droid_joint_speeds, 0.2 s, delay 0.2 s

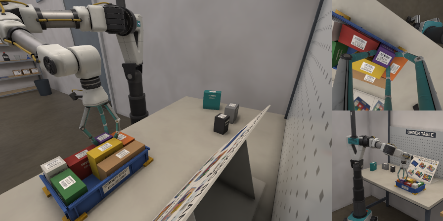R joints 89 133 -113 117 -98 68 99, 110 -544 102, 2 5 -100, 41 91 5, 56, tips 0 -44 200, 24 17 203, -26 17 203. Torso joints 489. Base. Camera 470 -982 432, -23 88 -41, 97 24 -4

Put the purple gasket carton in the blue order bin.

[0.00, 0.00, 0.00, 0.00, 0.00, 0.00, 0.00, 0.62, 0.000, -0.139, 0.009, 0.041, 0.071, 0.001, -0.036, 0.063, 0.001, 0.000, 0.000, 0.000, 0.00]
